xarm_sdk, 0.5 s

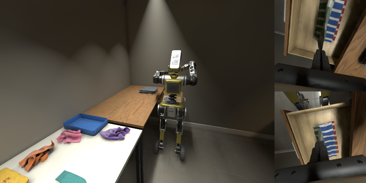R 308 41 950, 0 0 -100, -6 100 0, 3. L 554 55 950, 0 0 -100, -6 100 0, 3. Base. Camera -1456 -61 1430, 90 34 -29, 34 -94 -3
right.set_servo_cartesian([308.1, 41.2, 949.9, 179.9, 0.0, -176.5])
right.set_gripper_position(22)
left.set_servo_cartesian([553.7, 55.4, 950.0, -179.8, 0.1, -176.6])
left.set_gripper_position(22)
base.move(0.0, 0.0, 0.0)

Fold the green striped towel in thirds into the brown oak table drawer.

right.set_servo_cartesian([307.0, 90.6, 908.7, 179.8, 0.0, -176.5])
right.set_gripper_position(47)
left.set_servo_cartesian([552.4, 105.1, 908.9, -179.9, 0.1, -176.7])
left.set_gripper_position(42)
base.move(-0.2, 0.0, 0.0)
